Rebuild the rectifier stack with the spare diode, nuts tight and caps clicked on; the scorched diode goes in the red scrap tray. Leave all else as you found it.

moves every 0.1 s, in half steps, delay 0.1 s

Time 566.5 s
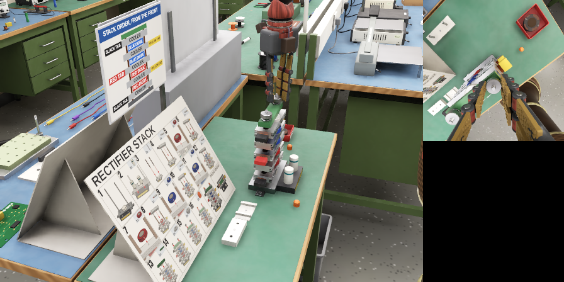C528 R541615529500600500593500536028e599462497

R502496497500610500500
R502496497500610500500
R502496497500610500500
R502496497500610500500
R502496497500610500500
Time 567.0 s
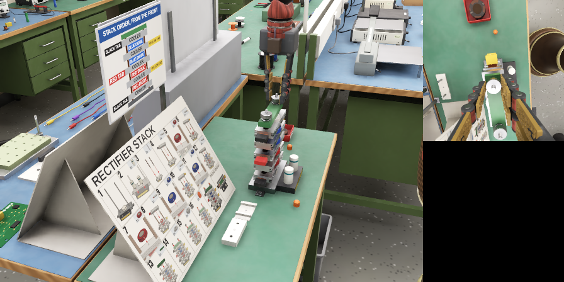C528 R541615529501600500580500440027e599463497

R502496497500608500500
R502496497500608500500
R502496497500610500500
R502496497500610500500
R502496497502610501500
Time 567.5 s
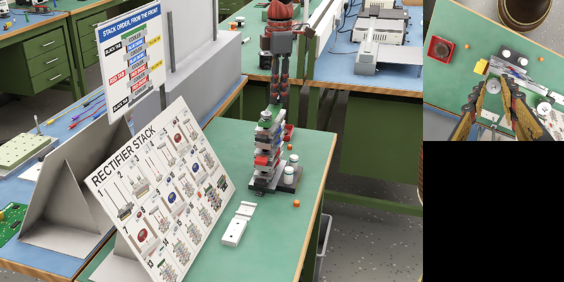C528 R541615530501600500491500400027e599463498

R502496497502610501500
R502496497502610501500
R501496496500610500500
R501496496500610500500
R501496496500610500500
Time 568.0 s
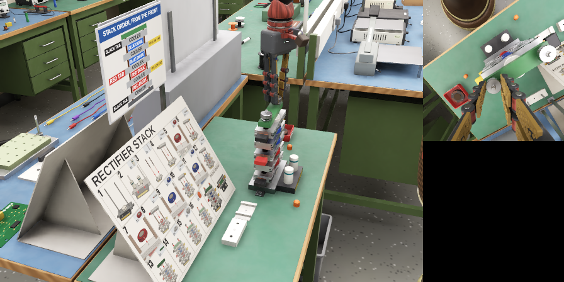C528 R541615530501600500411500454027e599463497

R501496496500610500500
R501496496500610500500
R501496496500610500500
R501496496502612501500
R501496498500612500500
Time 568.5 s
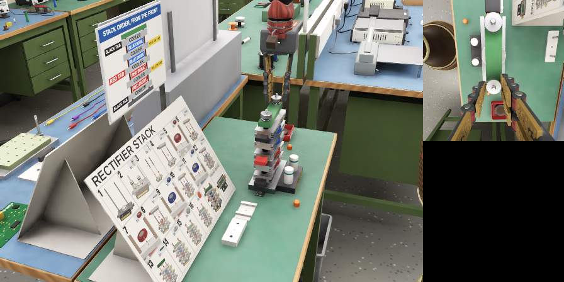C528 R541615529500600500414500551028e599463497

R502498497500612500500
R504498498500614500500
R502498497502614501500
R502498497500612500500
R502498497500604500500
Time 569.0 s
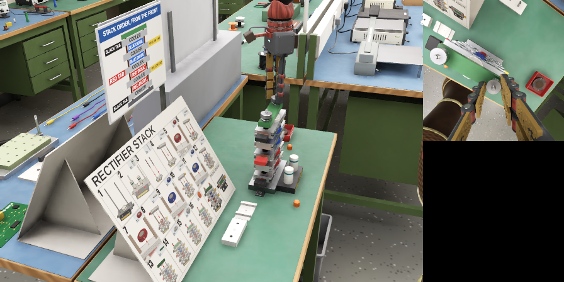C528 R541615529501600500498500600028e599463497

R502498497500566500500
R502496497500526500500
hold
hold
R502496497500502500515
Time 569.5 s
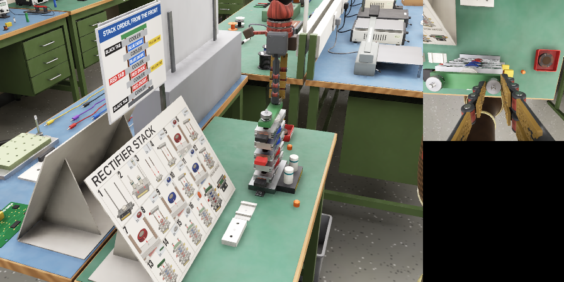C528 R541615529501600500527500596028e599463498

hold
hold
hold
hold
hold
hold
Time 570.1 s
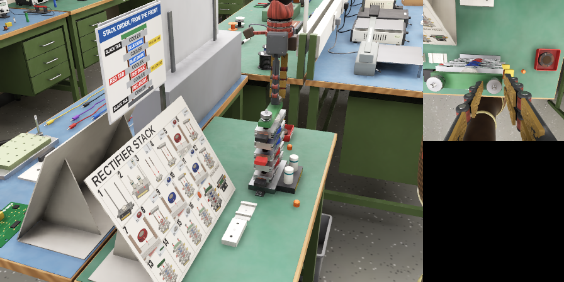C528 R541615529501600500527500596043e598463498

hold
R502492497
R504468495
R504442488502498501487
R509436466502492501500
R516450438500488500500
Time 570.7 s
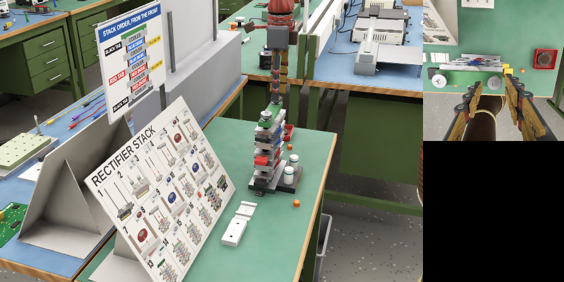C528 R541608528500600501526499597043e603457493

R520488411498484499500
R519526395498482499500
R521558394498480499500
R521574399498480499500
R521586409499480502500
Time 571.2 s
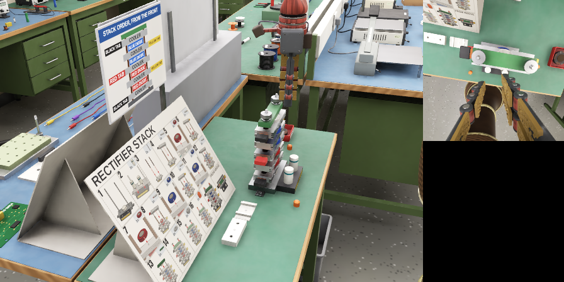C528 R546612503501600501510499599030e601457482

R521594419499482502500
R518602430499482502500
R513608442499482502500
R510614455499484502500
R508616471499488502500
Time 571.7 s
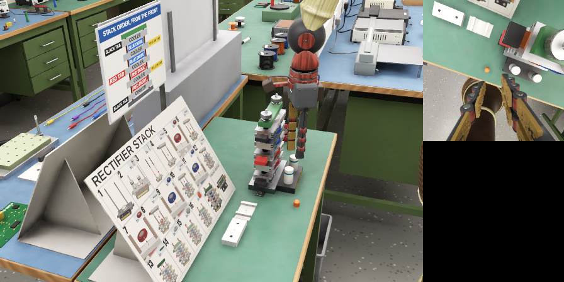C528 R551639484501600501493499600030e586474476

R506602487499494502500
R504580495
R502544501
hold
hold
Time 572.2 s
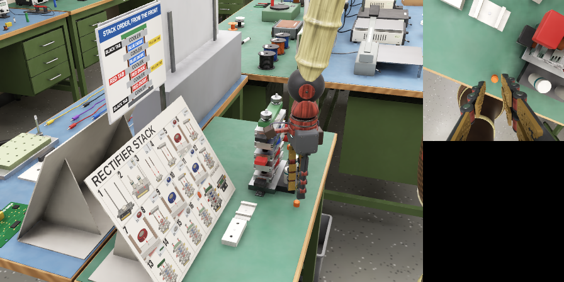C528 R551660481501600500489500599030e578489477

hold
hold
hold
hold
R500498503
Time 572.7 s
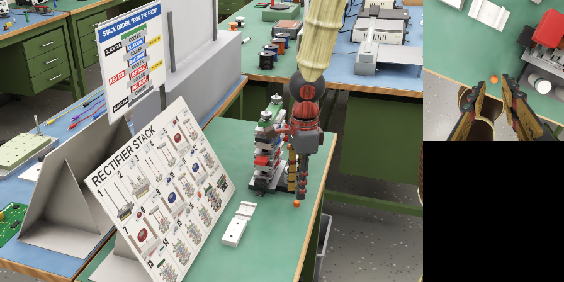C528 R551660481500600500489500599030e578489477

R500498503
hold
hold
R503522500
R500542500
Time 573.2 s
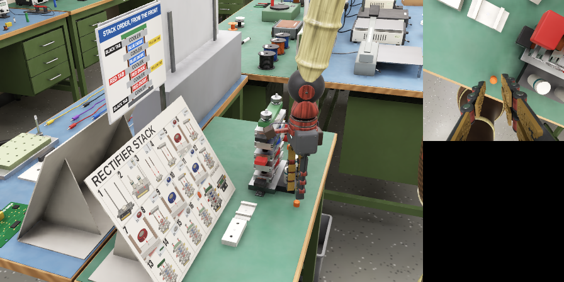C528 R551661482500600500489500599030e578491477

R503542500
R500526500
R503510500
hold
R502496501
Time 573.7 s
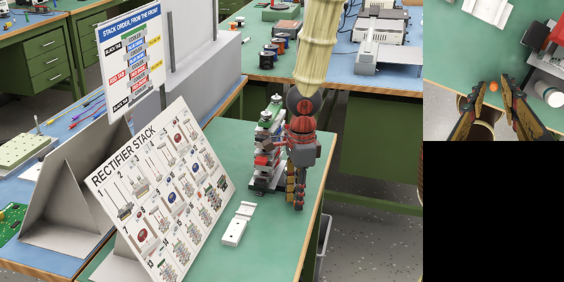C528 R551669481501600500489500599030e575497477

R502498501500500500470
hold
hold
R503498500
hold
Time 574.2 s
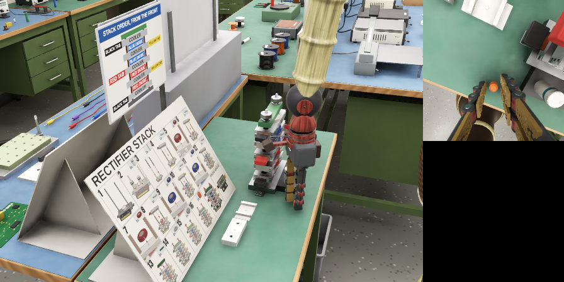C528 R551669482501600500489500599020e575497477

hold
hold
hold
hold
hold
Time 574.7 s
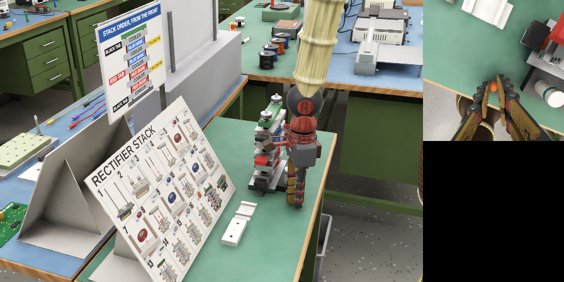C528 R551669482501600500489500599014e575497477

R502498501
R502500501
hold
hold
R503474500
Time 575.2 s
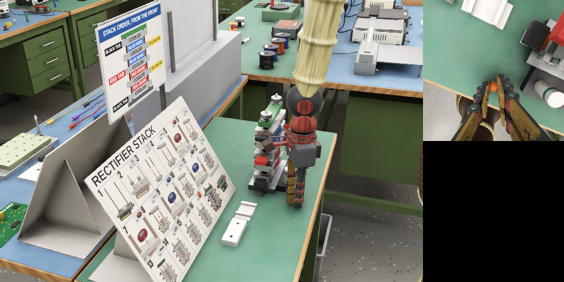C528 R551669482501600500489500599014e575497477

R503442500
R499408502
R500390503
R498380506
R495378509
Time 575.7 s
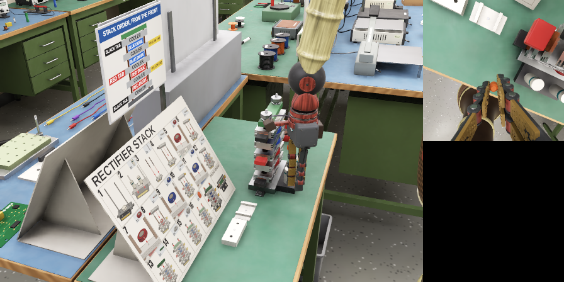C528 R551649482500600501489499599014e585477476

R490378513
R485380519
R479382527
R473386534
R461398549
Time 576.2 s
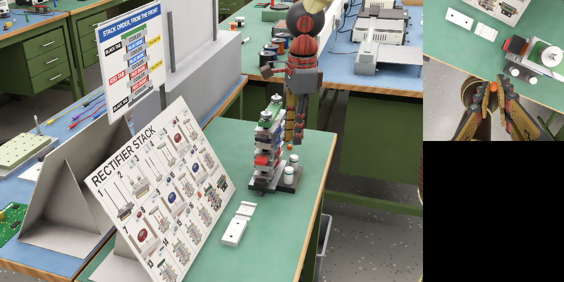C528 R546618487500600501489499599014e601456476

R453412560
R444444568
R445478566
R461510546
R481522523
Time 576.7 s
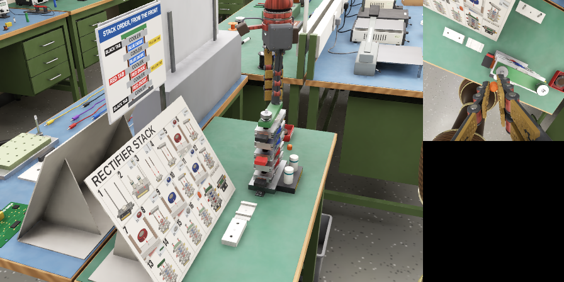C528 R534603501501600500489500599014e600455481

R498516506
hold
hold
hold
hold
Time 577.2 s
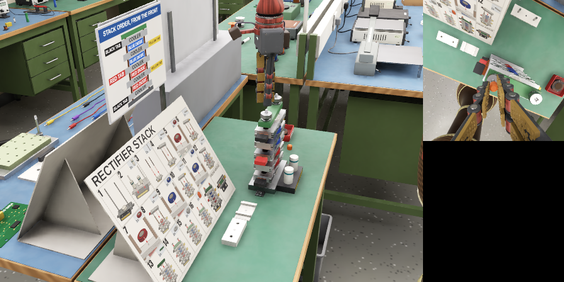C528 R531606504500600501489499599013e598457482

hold
R501508498
R502516497
R502518497
R500512497499498502500
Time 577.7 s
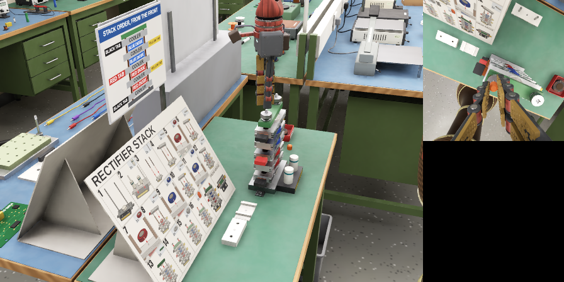C528 R531609504501600500489500599013e596459483

R501506498
hold
hold
hold
hold
R501508498
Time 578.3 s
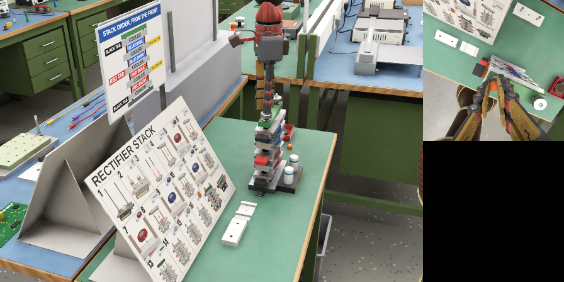C528 R531611504501600500488500599013e595460483

R501516498
R501516498
hold
hold
R501504498
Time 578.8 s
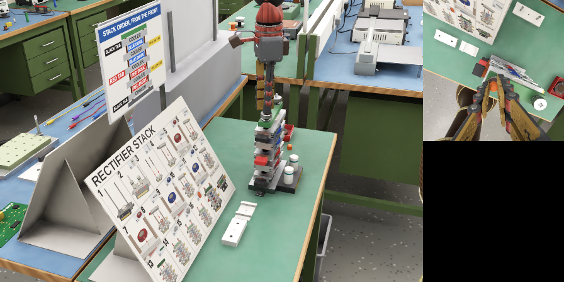C528 R531611504501600500488500599013e594461484

R501496498
R501494498
hold
hold
R500492497500500500516
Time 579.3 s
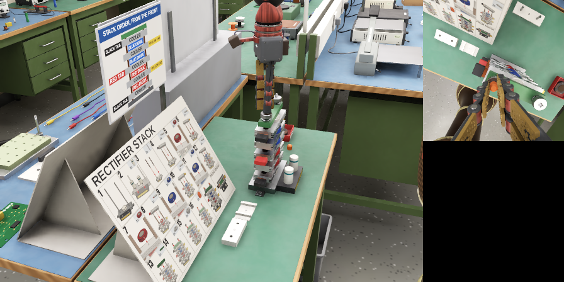C528 R531611504501600500488500599013e595460483

hold
hold
R501492498500500503500
hold
hold
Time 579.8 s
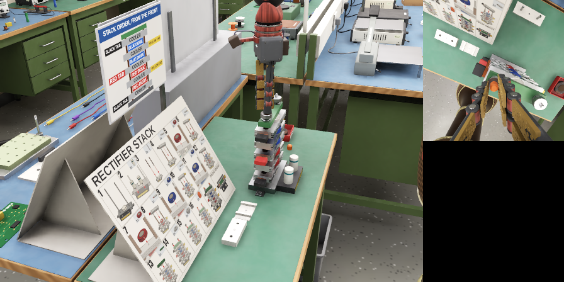C528 R531611503501600500488500599024e595460483

R503496500
hold
R503486500
R501464498
R508452509
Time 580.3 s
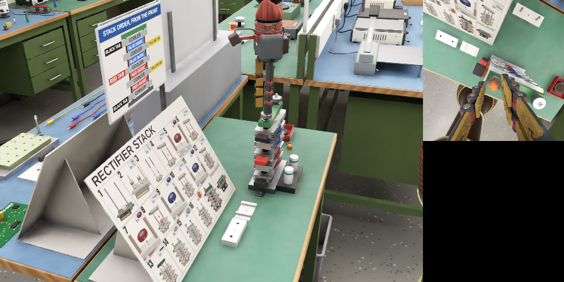C528 R531608504501600500488500599030e597458483

R519458531
R536472561
R547484591
R558500610
R560516614
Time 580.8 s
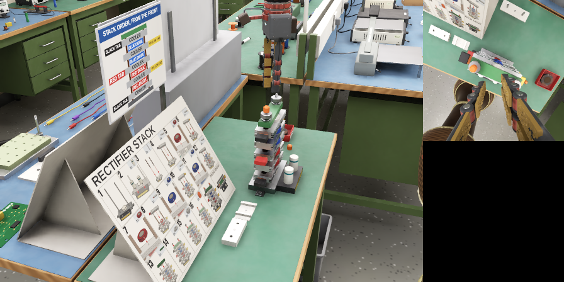C528 R540602522500600499488501599030e604454491

R558538610
R553558601
R548578587
R541594574
R532608559
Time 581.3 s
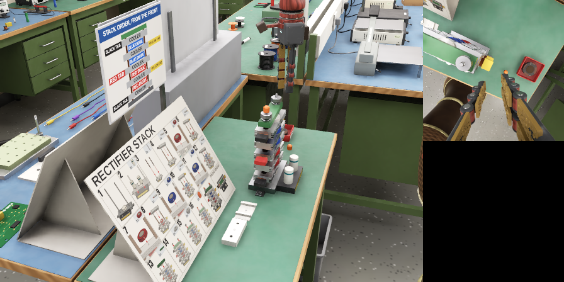C528 R553619548501600499488502599030e603466509

R525616546
R519622531
R513626518
R508618509
R505598504
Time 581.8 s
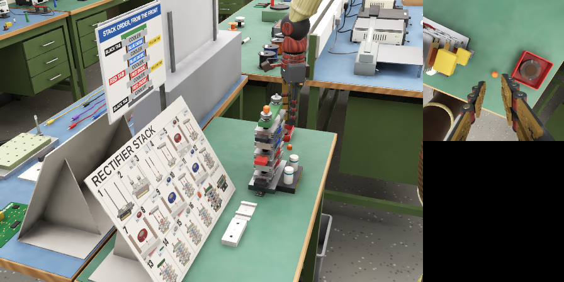C528 R557652556501600498488502599030e595490523

R503562500
R502526497
hold
hold
hold
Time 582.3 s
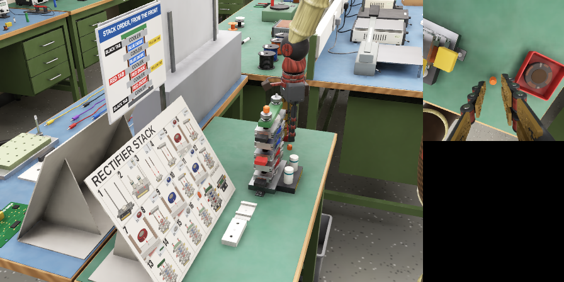C528 R558660557501600500488500599030e593497525

hold
hold
R501496496
hold
hold
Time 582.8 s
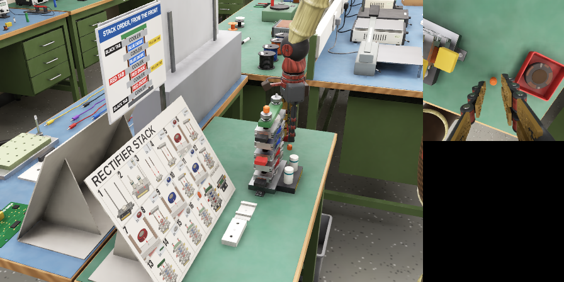C528 R557660556501600500488500599030e593497524

hold
R504520498
R506542499
R507544498
R503526500
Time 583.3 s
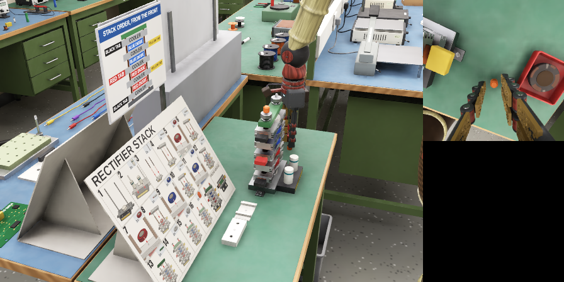C528 R558667556501600499488501599030e592503526

hold
R502498497
R502496497
R501498498500500500470
hold
